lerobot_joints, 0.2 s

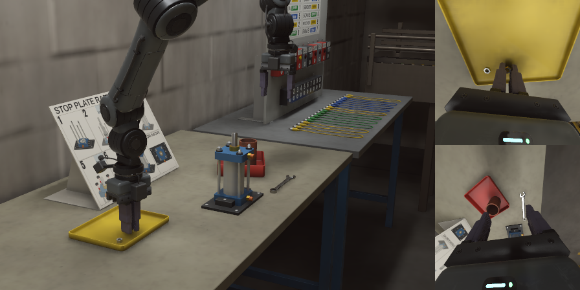R joints 82 63 -124 122 -56 -23 52, 303 -312 255, 0 0 -100, -100 0 0, 76. L joints 50 32 -107 56 -40 -8 -81, 423 316 25, 0 0 -100, -28 -96 0, 12. Torso joints 712. Base. Camera -311 1336 564, 43 -86 -26, -89 -45 1
{"right_j1.pos": 82.3, "right_j2.pos": 63.1, "right_j3.pos": -123.5, "right_j4.pos": 121.9, "right_j5.pos": -55.7, "right_j6.pos": -23.2, "right_j7.pos": 52.5, "right_grip.pos": 80, "left_j1.pos": 49.6, "left_j2.pos": 32.2, "left_j3.pos": -106.7, "left_j4.pos": 55.5, "left_j5.pos": -39.5, "left_j6.pos": -8.3, "left_j7.pos": -81.3, "left_grip.pos": 13, "t1.pos": 712.1, "forward.pos": 0.0, "left.pos": 0.0, "turn_left.pos": 0.0}

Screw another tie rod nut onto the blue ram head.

{"right_j1.pos": 82.3, "right_j2.pos": 63.2, "right_j3.pos": -123.6, "right_j4.pos": 121.9, "right_j5.pos": -55.7, "right_j6.pos": -23.2, "right_j7.pos": 52.4, "right_grip.pos": 80, "left_j1.pos": 50.9, "left_j2.pos": 35.9, "left_j3.pos": -104.4, "left_j4.pos": 63.4, "left_j5.pos": -42.4, "left_j6.pos": -12.2, "left_j7.pos": -75.3, "left_grip.pos": 9, "t1.pos": 712.1, "forward.pos": 0.0, "left.pos": -0.1, "turn_left.pos": 0.0}
